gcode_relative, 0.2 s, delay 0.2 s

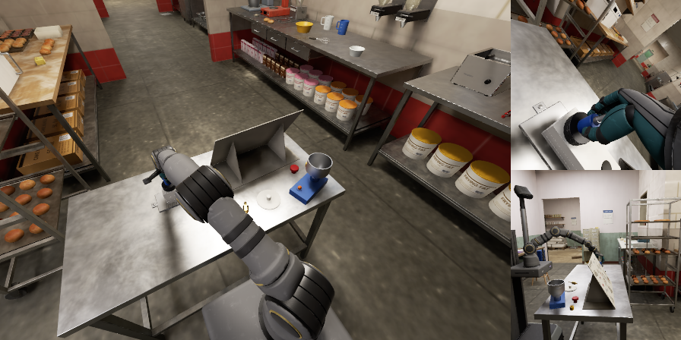R 658 173 926, 1 0 -100, 98 18 1, 18, tips 13 23 105, 20 53 106, 5 55 105. Base. Head -28 46. Camera 11 121 1551, 61 -33 -72, -47 -88 0

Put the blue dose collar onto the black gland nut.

G91 G1 X0.1 Y-1.1 Z20.1 A0.0 B0.0 C0.0 S24.2
M100 (thumb) -0.1 -2.3 0.0
M100 (index) 0.6 2.1 0.0
M100 (middle) 0.0 2.1 0.0
